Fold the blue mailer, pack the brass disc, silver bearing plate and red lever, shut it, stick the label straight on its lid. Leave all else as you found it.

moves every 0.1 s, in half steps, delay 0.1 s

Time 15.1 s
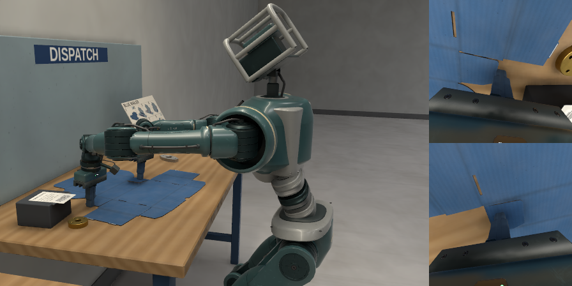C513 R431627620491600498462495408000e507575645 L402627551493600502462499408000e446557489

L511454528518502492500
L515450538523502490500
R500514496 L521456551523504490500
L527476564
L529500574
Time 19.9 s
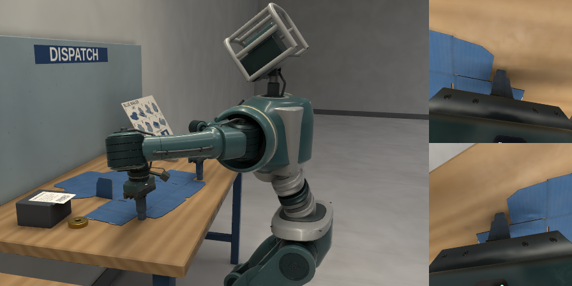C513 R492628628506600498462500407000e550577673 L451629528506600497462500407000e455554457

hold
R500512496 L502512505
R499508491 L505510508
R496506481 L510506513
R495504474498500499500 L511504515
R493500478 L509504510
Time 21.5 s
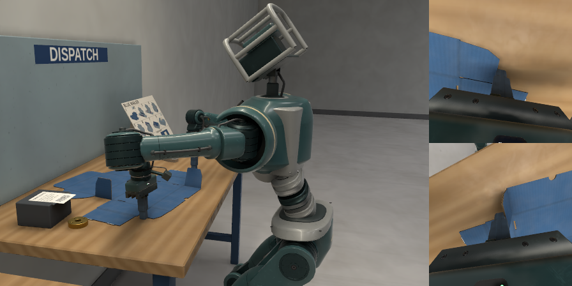C513 R485617609501599485462487409000e538578669 L452628529505600497463499407000e455554459

R478532446510500495500
R483546457508500495500
R486544469506500496500
R492536482 L505504504
R497528492502500501500 L506504507
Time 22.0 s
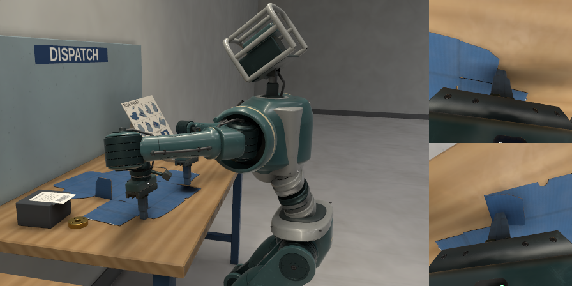C513 R481626599505600492462495408000e526583661 L452628529506600497463499407000e455554459

R499518497 L506504511
R500514500 L508502514
L507492516503502497500
L509480516506502496500
R499514497 L509462521513502494500
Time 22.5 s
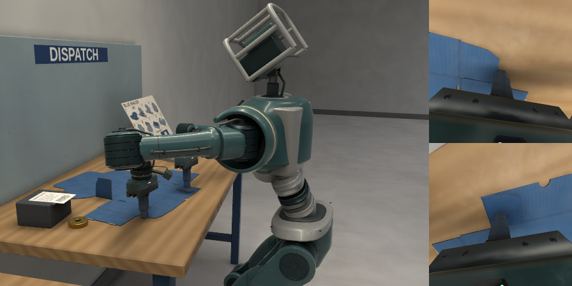C513 R481627599504600494462496408000e526583661 L452628530506600496463498407000e454554460

L511452528518500492500
L514452536523500492500e508484490
L518458548523500492500
R500514496 L524478561
L527500568
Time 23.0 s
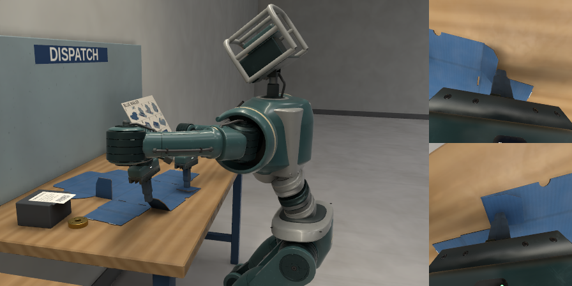C513 R481627599504600494462496408000e526583661 L456616539512599511463514408000e454551459

L526514566496500500500
L522524560490500505500
L518534552490500505500
L516540543492500503500
L511540528495500502500
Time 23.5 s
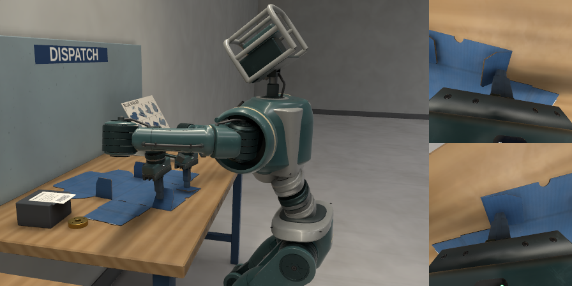C513 R481627599504600494462496408000e526583661 L462623554509600503463506407000e447552480

L506536517
L502526507
L499516504
L499516502
hold
hold
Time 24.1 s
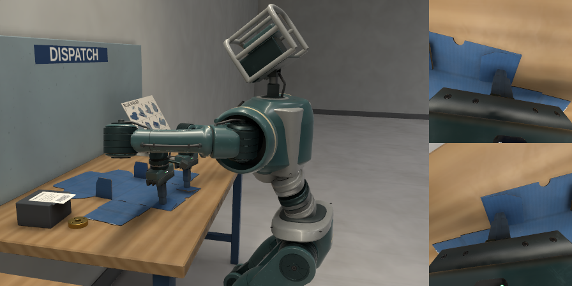C513 R481627599504600494461496408000e526583660 L463627556508600502463505407000e446554483

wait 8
R499498502499500497500 L496500499498502499500
R498482510501498496500 L495482492496502500500e501480498
R494464528506498496500 L493462474493500502500
R487454540507500498540e499456514 L498452456492500503500
R467468534505500504540e495464509 L510466446
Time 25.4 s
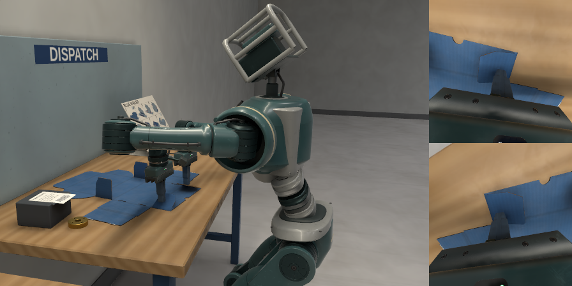C513 R480622603506600496462499407000e525578662 L462621552507600499462501407000e447549480

R446488522503500508540e484478496 L526482444
R438504499503500508540e469494479 L544498453499500502500
R439510481504500506540 L552506471
R446514473503500503540 L545506496
R451516470501500503540 L527504513500500500500
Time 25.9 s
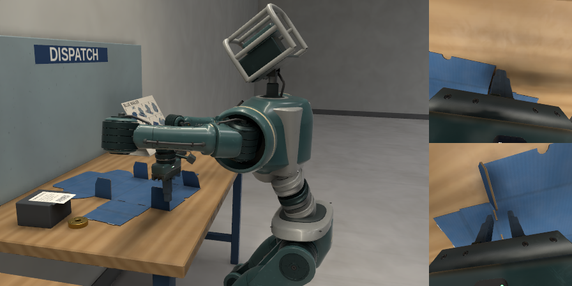C513 R466620604501600500462500407041e517575656 L472618541505600497462500408000e449548472

R456518470499500502540 L512502513
R458518471 L504502506
R463520473
R472524478
R482528485
